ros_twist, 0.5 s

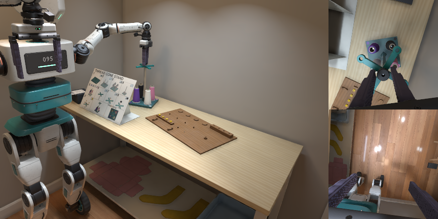R 410 -162 458, 0 0 -100, 0 -100 0, 128. L 100 745 316, 0 -1 -100, -37 93 -1, 37. Base. Camera 1286 -567 701, -55 74 -39, 78 62 6

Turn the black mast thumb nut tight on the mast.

right_twist: {linear: {x: 0.000, y: 0.000, z: 0.000}, angular: {x: 0.00, y: 0.00, z: 0.00}}
right_gripper: {position: 0.128}
left_twist: {linear: {x: 0.000, y: 0.000, z: 0.000}, angular: {x: 0.00, y: 0.01, z: 2.06}}
left_gripper: {position: 0.037}
cmd_vel: {linear: {x: 0.000, y: 0.000}, angular: {z: 0.000}}
